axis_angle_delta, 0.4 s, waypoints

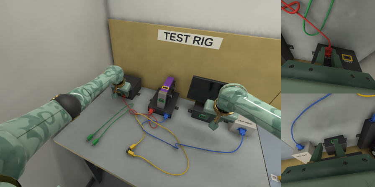R 611 -93 120, 36 0 -93, 1 100 1, 36. L 653 391 50, 35 0 -94, 0 100 0, 20. Base. Head 25 41. Camera 132 35 598, 68 32 -66, 43 -90 0

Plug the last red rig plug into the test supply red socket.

right position: 0.3 0.1 -0.2; rotation: -0.13 0.99 0.02 0.2
left position: 0.1 0.0 0.0; rotation: -0.85 0.53 -0.02 0.2; gripper: 0.0
base: 0.0 0.0 -0.1
